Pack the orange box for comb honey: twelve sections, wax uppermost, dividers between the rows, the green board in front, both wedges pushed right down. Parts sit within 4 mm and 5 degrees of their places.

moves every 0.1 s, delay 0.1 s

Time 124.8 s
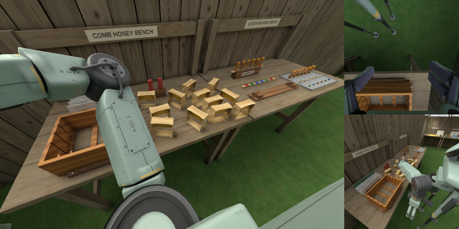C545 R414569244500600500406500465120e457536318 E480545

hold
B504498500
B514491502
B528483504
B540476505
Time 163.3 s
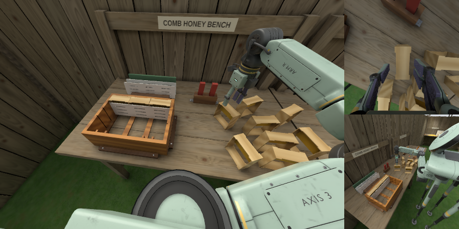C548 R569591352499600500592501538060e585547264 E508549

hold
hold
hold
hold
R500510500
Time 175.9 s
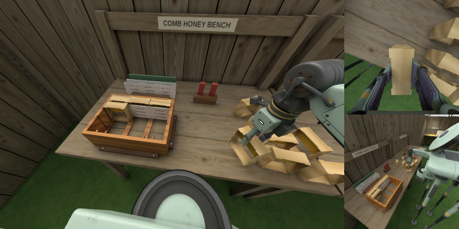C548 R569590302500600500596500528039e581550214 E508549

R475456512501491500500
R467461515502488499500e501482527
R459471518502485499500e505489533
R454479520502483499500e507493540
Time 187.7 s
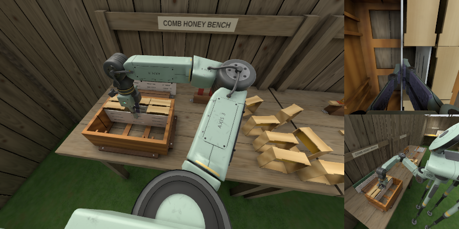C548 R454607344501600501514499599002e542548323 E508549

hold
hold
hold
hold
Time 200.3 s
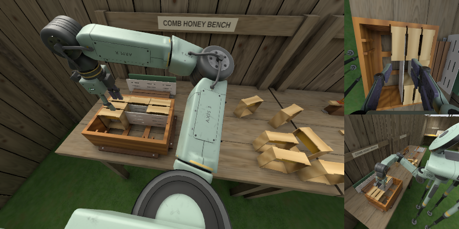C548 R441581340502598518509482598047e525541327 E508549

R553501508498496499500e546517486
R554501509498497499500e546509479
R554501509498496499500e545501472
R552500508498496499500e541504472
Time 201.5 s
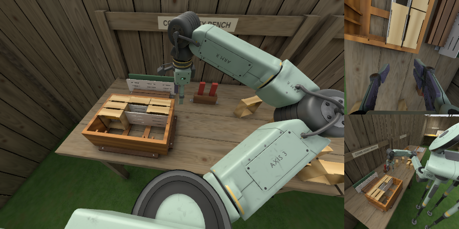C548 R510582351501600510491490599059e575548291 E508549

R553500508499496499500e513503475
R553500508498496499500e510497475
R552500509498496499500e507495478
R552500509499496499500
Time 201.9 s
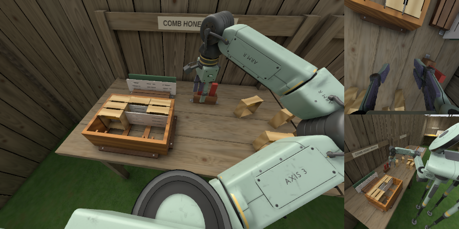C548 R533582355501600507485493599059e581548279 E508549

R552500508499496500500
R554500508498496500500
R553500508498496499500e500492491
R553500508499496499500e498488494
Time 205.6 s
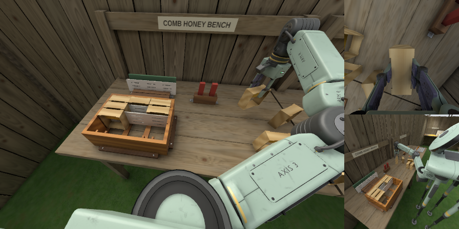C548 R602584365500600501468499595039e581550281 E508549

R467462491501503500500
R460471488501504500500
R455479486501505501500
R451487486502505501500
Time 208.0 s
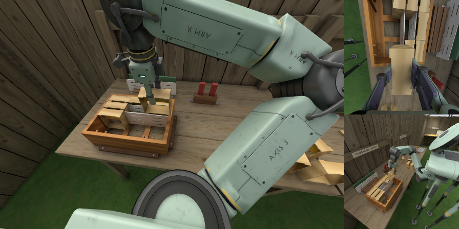C548 R481565330504598519512480597039e562530295 E508549

R496509499
R500505500
hold
hold
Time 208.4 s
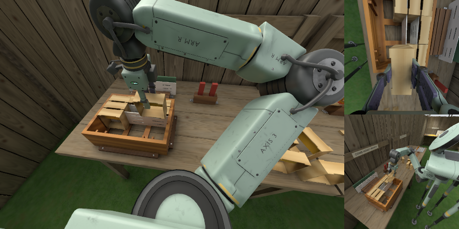C548 R477569329503598519513481597039e561532299 E508549

R500511500
R500524500
R500535500
R500539500501500501500
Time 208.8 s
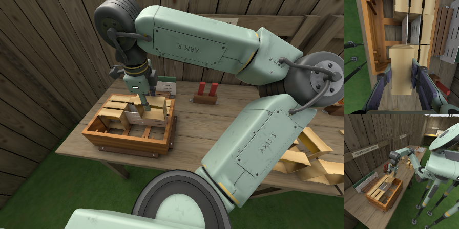C548 R477574329503598519513481597039e562534300 E508549

R500543499
R500544500
R501539501
R503531501
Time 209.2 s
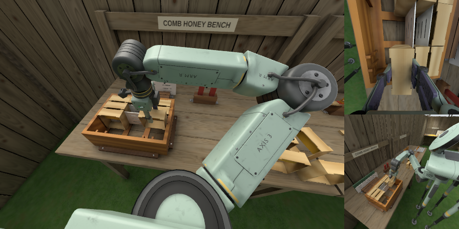C548 R477592329503598520514480597039e564541302 E508549

R503520501
R502512502
R501505501
hold
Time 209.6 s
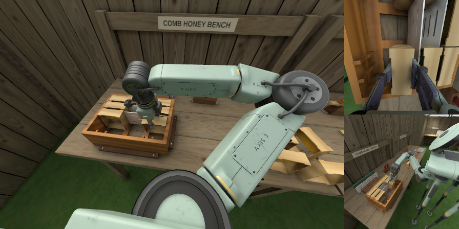C548 R478602330503598520514480597039e566545302 E508549

hold
hold
R500500500500500500510
R500500500500500500508
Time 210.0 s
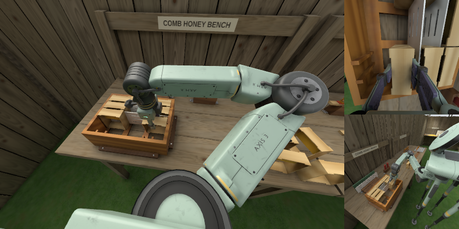C548 R478602330503598520513480597039e566545302 E508549

hold
hold
R500493500
R500481500
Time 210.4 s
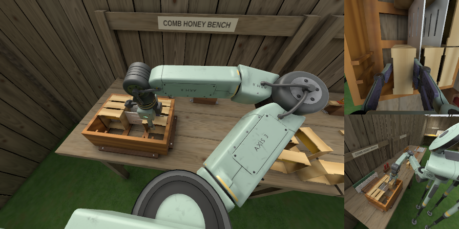C548 R478602330503598520513480597047e566545302 E508549

R500467501
R500454501
R498457513499500500479
R494476534497500500500
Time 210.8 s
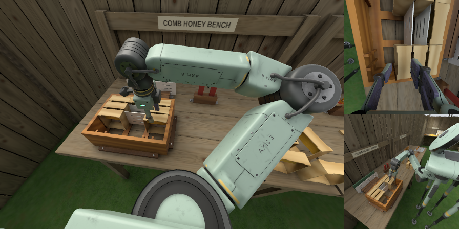C548 R478586331502598520514480597047e565540300 E508549

R491493551496500500500
R491499557496500500500
R491500557497500500500
R491501555497500500500
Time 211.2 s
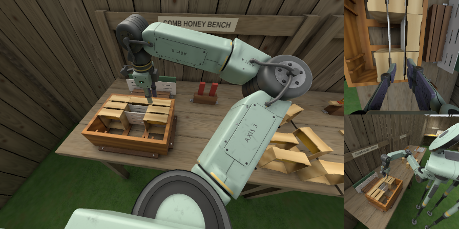C548 R475582352502599514514486598026e557539308 E508549

R490501557497500501500
R490501556498500501500
R490501557498500500500
R490501556498500500500
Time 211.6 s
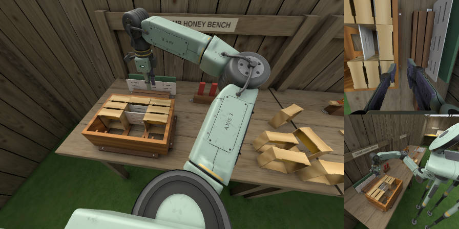C548 R471582376501600508514492599026e544541319 E508549

R490501557498500501500
R491501557498500500500
R491502552498500500500
R492503542499500500500
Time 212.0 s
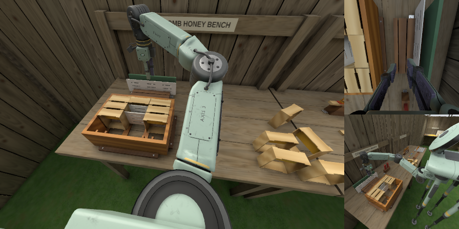C548 R467582400500600502514498599026e524545329 E508549

R494503536499500500500
R496509527
R496519517
R499521510501500499500
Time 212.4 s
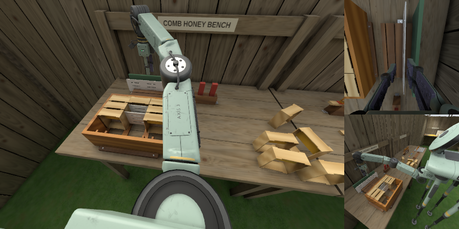C548 R464585413500600500514500599026e502548334 E508549

R500516505
R500508501
R500503500
hold
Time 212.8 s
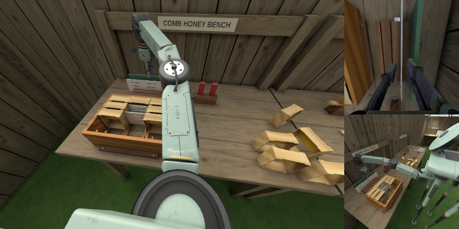C548 R464591414500600500514500599026e501552335 E508549

hold
R500502500
R500514500
R500528501
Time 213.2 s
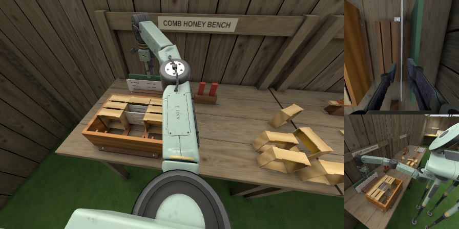C548 R464592415500600500514500599026e501552335 E508549

R500535501
R500533500500500501474
R500523499
R500511500
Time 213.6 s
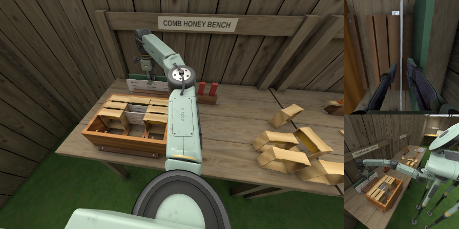C548 R464604415500600500514500599025e507558336 E508549

R499503500
hold
hold
hold
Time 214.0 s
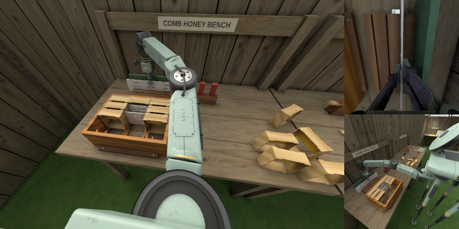C548 R464607414500600500514500599003e508559337 E508549

R500487501
R500473501
R500458499
R500449496
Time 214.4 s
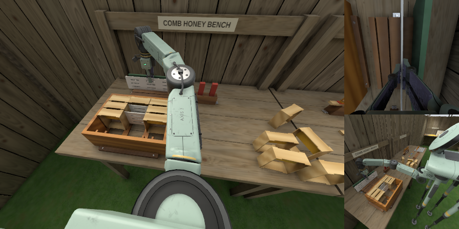C548 R464600414499600500514500599002e506557336 E508549

R498447488
R497449479
R496457468
R495464460
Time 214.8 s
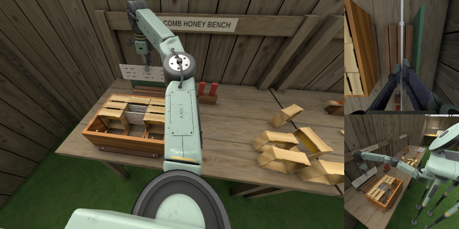C548 R463578408500600501514499599002e504546333 E508549

R494474452
R493483448
R493491446
R492496445
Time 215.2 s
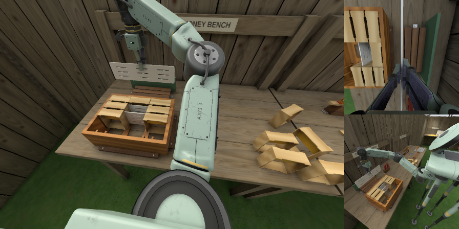C548 R460568387500600502514498599002e519538328 E508549

R492499444499500500500
R492500443
R492500445
R492501445
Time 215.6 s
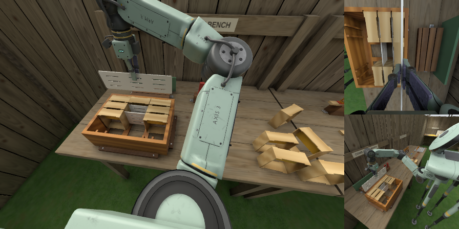C548 R457567363500600502514498599002e531534322 E508549

R492501446e513497492
R493502448
R493504454e507501497
R494506463e503511505
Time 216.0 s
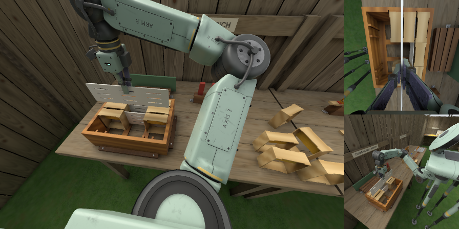C548 R454568341500600502514498599002e537532318 E508549

R496509476e501514508
R498511488e502510505
R499510496
R499508499
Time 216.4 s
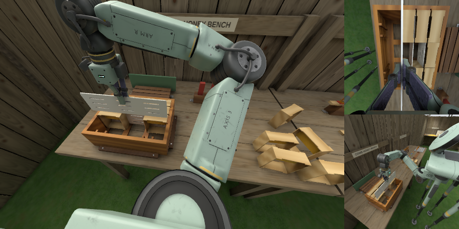C548 R452572332500600501514499599002e538535319 E508549

hold
R500501500
hold
R500500500501500500500
hold
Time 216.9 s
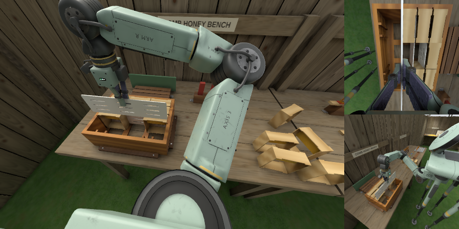C548 R452574332500600501514499599002e539537320 E508549

R500501500
R499509500
R498518501
R498519501
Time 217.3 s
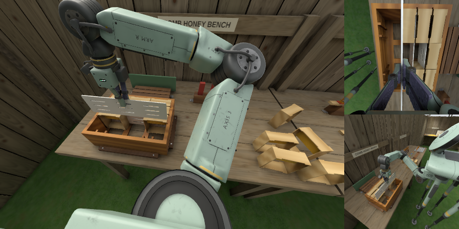C548 R452575332500600502514498599002e539537320 E508549

R500515500
R501516499
R500522500
R500532500
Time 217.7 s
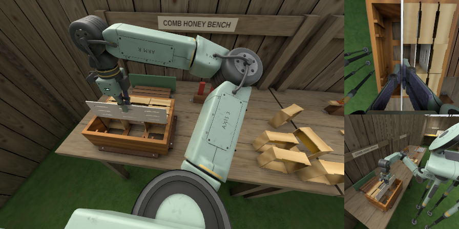C548 R452583332500600502514498599002e540540321 E508549

R498541500
R497543500
R498539500500500501500
R499529500
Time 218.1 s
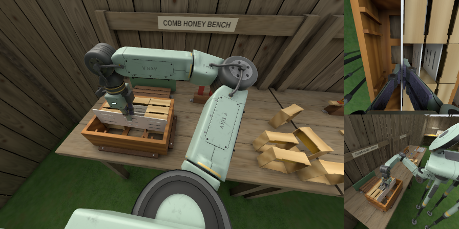C548 R452598332502600501514499599002e541546323 E508549

R499517500
R499507500
hold
hold
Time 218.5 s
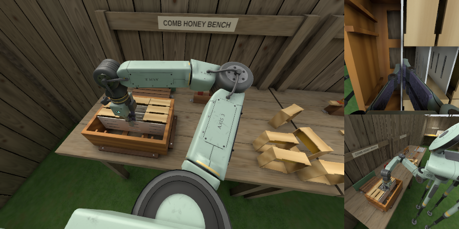C548 R452607332501600501514499599002e541550324 E508549

hold
R500501500500500501510
R500501500500500501508
hold
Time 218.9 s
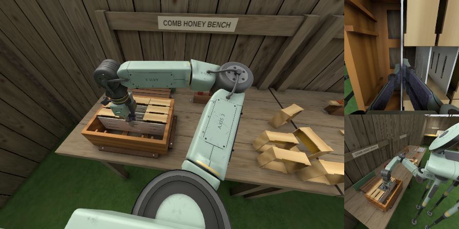C548 R452607332501600501514499599003e541550324 E508549

hold
R500493500
R500481500
R501467500
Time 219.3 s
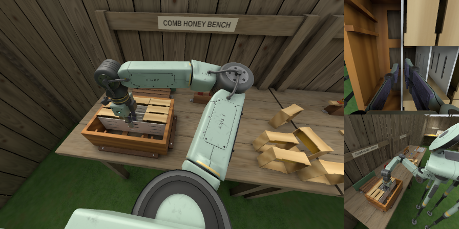C548 R452606332500600501514499599014e542550324 E508549

R502455500
R513455499
R533468496
R549483494e541507476
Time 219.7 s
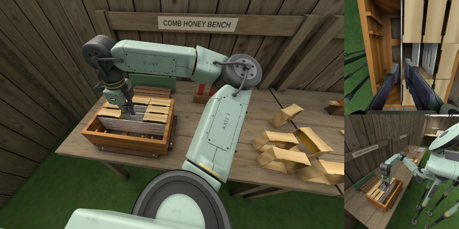C548 R454589332500600502514498599014e543543321 E508549

R554494493
R557499492499500500540
R558500492499500499540e546504455
R557501492499500499540e542499449
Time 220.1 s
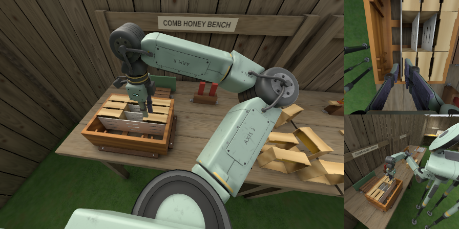C548 R476585329499600502514499599015e562548308 E508549

R556501492499500499539e537498445
R555501493e532503446
R556500492e528501442
R557500492e522497438
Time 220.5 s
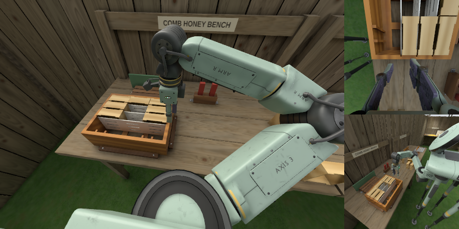C548 R500585325499600501514499599045e578548285 E508549

R557500492e517498439
R556501493e511500444
R555501493e506499448
R555500493e501494449
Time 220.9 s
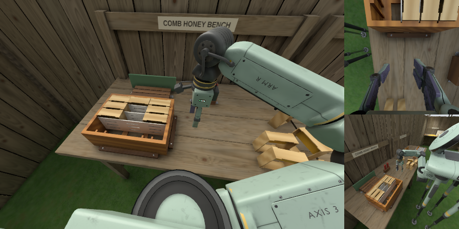C548 R524585322499600501514499599059e586548259 E508549

R555499493e500499457
R555500493e498500462
R556500493e496498466
R556500492e496500471
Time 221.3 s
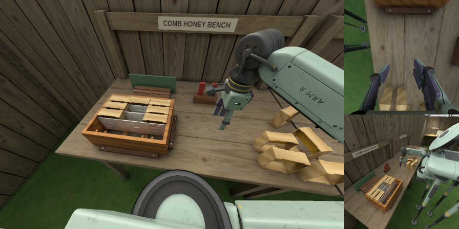C548 R548585319499600501514499599059e586548240 E508549

R556500492e493495475
R556501493e494496481
R556500493e498502488
R555500493
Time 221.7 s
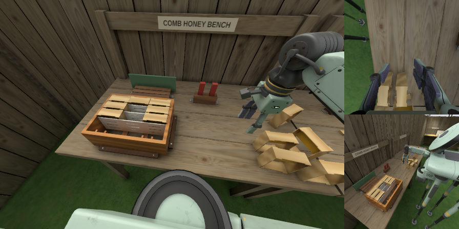C548 R573585315499600501514500599059e584547228 E508549

R555500494
R552502494499501499500e497494498
R549505494e496489500
R541509495
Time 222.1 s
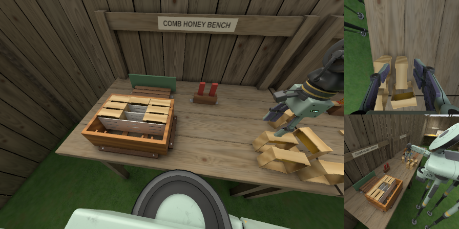C548 R596586312499600500514500599059e584549226 E508549

R526516499
R514518501
R505514501
R500508500
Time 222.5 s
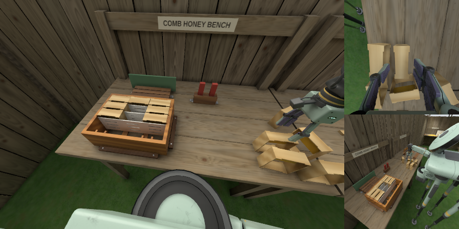C548 R609591310499600500515500599059e585550226 E508549

hold
R500501501
R500500501
hold
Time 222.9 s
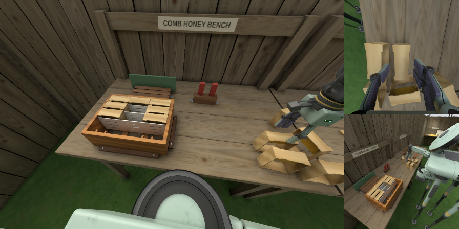C548 R609593310500600500515500599059e585551226 E508549

R499505500
R498515500500499500500
R499523500
R499525500
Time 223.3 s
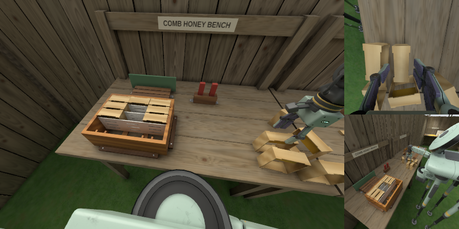C548 R609596310500600500514500599059e585553225 E508549

R500521500500500500477
R500512500
R500505500
hold
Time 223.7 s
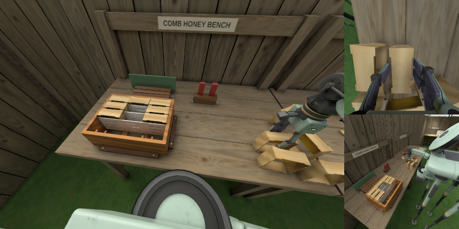C548 R609605310500600500514501599054e586557224 E508549

hold
hold
R500488500
R499475500500500500496
